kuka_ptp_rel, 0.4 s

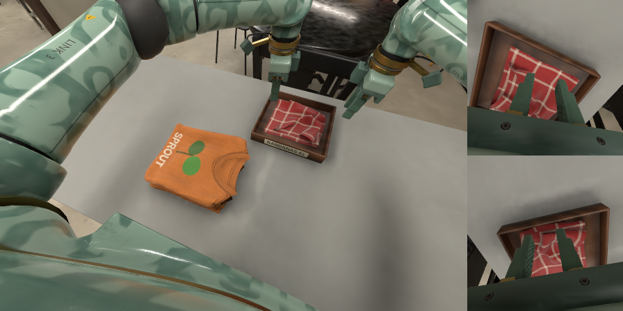R joints 97 17 -78 62 121 -116 -6, 630 -115 113, 0 6 -100, -100 3 0, 31. L joints 106 13 -98 60 129 -101 -1, 629 88 106, 1 -5 -100, 98 20 0, 30. Torso joints 237. Base. Camera 175 27 456, 49 21 -84, 39 -92 0

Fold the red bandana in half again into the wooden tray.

L: PTP_REL {A1 1.25, A2 -0.19, A3 -3.06, A4 4.36, A5 0.24, A6 2.65, A7 16.49}
